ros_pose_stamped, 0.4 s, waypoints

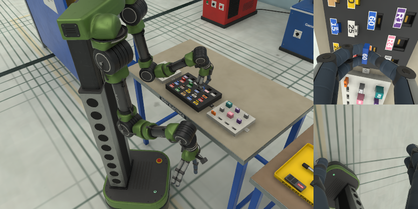R 379 -446 76, -14 -44 -89, -57 -70 43, 126, tips 0 -75 146, 12 74 147, -12 74 147. L 459 166 97, -11 -11 -99, 71 68 -16, 2, tips 0 9 143, 12 -10 146, -12 -10 146. Base. Camera 394 -1098 1080, -13 74 -66, 99 11 -7
right_pose: {position: {x: 0.3789, y: -0.4457, z: 0.0765}, orientation: {x: 0.922, y: -0.307, z: 0.001, w: 0.236}}
right_gripper: {position: 0.1261}
right_thumb: {thumb_x: 0.0000, thumb_y: -0.0749, thumb_z: 0.1456}
right_index: {index_x: 0.0115, index_y: 0.0737, index_z: 0.1467}
right_middle: {middle_x: -0.0115, middle_y: 0.0737, middle_z: 0.1467}
left_pose: {position: {x: 0.4586, y: 0.1658, z: 0.0967}, orientation: {x: -0.392, y: -0.917, z: 0.074, w: 0.029}}
left_gripper: {position: 0.0016}
left_thumb: {thumb_x: 0.0000, thumb_y: 0.0091, thumb_z: 0.1430}
left_index: {index_x: 0.0115, index_y: -0.0096, index_z: 0.1455}
left_middle: {middle_x: -0.0115, middle_y: -0.0096, middle_z: 0.1457}
base: {forward: 0.0000, left: 0.0000, turn_left: 0.000}

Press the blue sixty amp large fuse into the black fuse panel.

right_pose: {position: {x: 0.3789, y: -0.4455, z: 0.0766}, orientation: {x: 0.922, y: -0.307, z: 0.001, w: 0.236}}
right_index: {index_x: 0.0115, index_y: 0.0736, index_z: 0.1468}
right_middle: {middle_x: -0.0115, middle_y: 0.0736, middle_z: 0.1468}
left_pose: {position: {x: 0.4358, y: 0.2100, z: 0.0744}, orientation: {x: -0.392, y: -0.917, z: 0.072, w: 0.032}}
left_gripper: {position: 0.0000}
left_thumb: {thumb_x: 0.0000, thumb_y: -0.0258, thumb_z: 0.1171}
left_index: {index_x: 0.0115, index_y: 0.0213, index_z: 0.1265}
left_middle: {middle_x: -0.0115, middle_y: 0.0209, middle_z: 0.1270}
